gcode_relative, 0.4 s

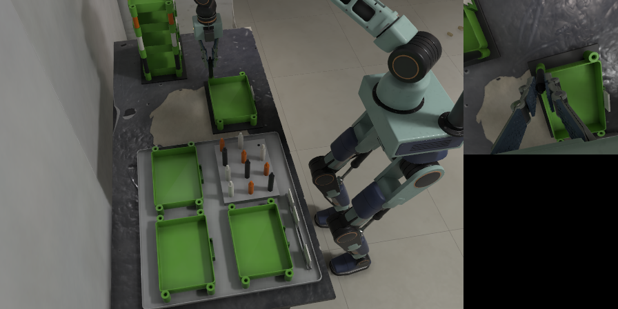R 550 -392 119, -1 -1 -100, -100 0 1, 15. Base. Camera 653 800 1128, -9 -60 -80, -99 16 -1

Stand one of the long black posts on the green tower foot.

G91 G1 X0.0 Y-0.3 Z-7.9 A0.0 B0.0 C0.0 S0.0
